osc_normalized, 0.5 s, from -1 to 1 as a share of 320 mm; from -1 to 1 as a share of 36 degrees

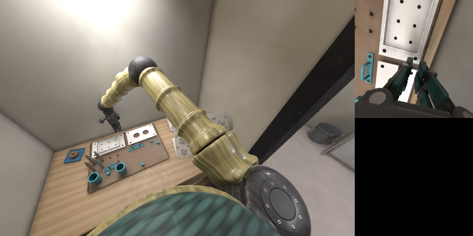R 912 -29 118, -1 -1 -100, 98 -20 -1, 16. Base. Head -36 43. Camera 118 -49 828, 59 -42 -68, -58 -81 0

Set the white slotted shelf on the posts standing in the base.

[0.063, 0.281, -0.114, 0.010, 0.006, 0.046, 0.72, 0.000, 0.000, 0.000, 0.000, 0.000]
